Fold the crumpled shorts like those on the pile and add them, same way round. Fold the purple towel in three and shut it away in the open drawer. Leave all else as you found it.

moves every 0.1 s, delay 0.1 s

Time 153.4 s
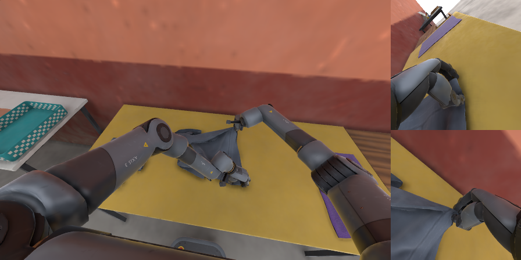C549 R558659389499600500516500599000t518546620i525559624m506557624r487553621e587588285 L553691322500600500400500508049t516484623i527419625m506418624r484418621e469580311 E509549

Lt501507500
hold
Lt500498500i500501500r500504500
L499503500t500487500i500506500m500503500r500505500
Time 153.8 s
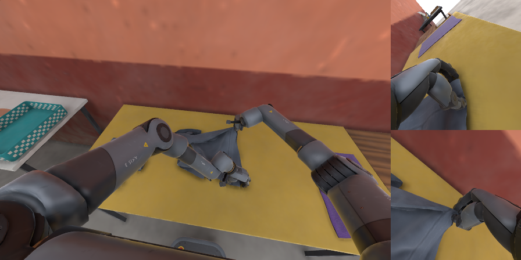C549 R558659389499600500516500599000t518546620i525559624m506557624r487553621e587588284 L553691322499600500400499508058t517492623i527417625m506417624r484417621e469580311 E509549

Lt501476497i499512499m500506499
Lt502468494i499517498m500509499r500503500
Lt503472493i499516497m500510498r500505500
Lt502487497i499509498m500509499r501508500
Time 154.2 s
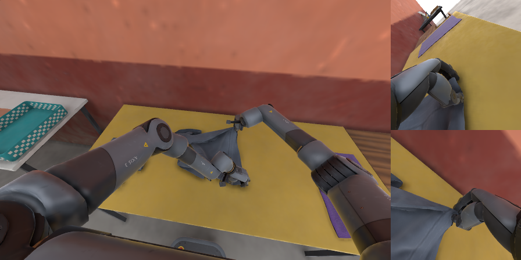C549 R558659389499600500516500599000t518546620i525559624m506557624r487553621e587588285 L553692322499600501400499508030t517472621i526428624m506422624r485422621e469580311 E509549

Lt500498500i500503500m500505500
Lt499510503i500495501m500500501r500502500
Lt498519505i501490502m500497502r500498500
Lt499520504i501489502m500496501r500496500
